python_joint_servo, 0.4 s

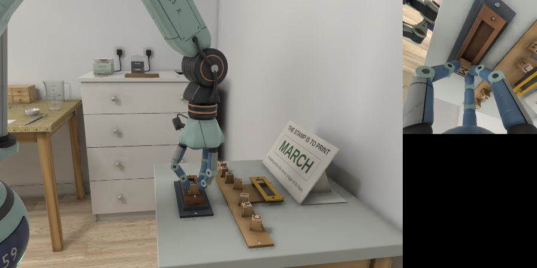R joints -24 24 115 -6 34 15, 378 181 56, -2 0 -100, 97 24 -2, 10, tips 0 -28 146, 5 2 146, -5 2 146. Torso joints 239. Base. Camera 428 -441 351, -7 96 -28, 100 8 2
arm.servo_j([-0.419, 0.418, 1.999, -0.107, 0.591, 0.259])
arm.gripper.move(0.010)
arm.move_thumb(0.000, -0.028, 0.146)
arm.move_index(0.005, 0.002, 0.146)
arm.move_middle(-0.005, 0.002, 0.146)
torso.move(0.239)
base.move(0.000, 0.000, 0.000)

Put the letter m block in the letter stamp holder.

arm.servo_j([-0.411, 0.435, 2.002, -0.109, 0.570, 0.253])
arm.gripper.move(0.013)
arm.move_thumb(0.000, -0.014, 0.141)
arm.move_index(-0.013, -0.008, 0.133)
arm.move_middle(0.013, -0.008, 0.133)
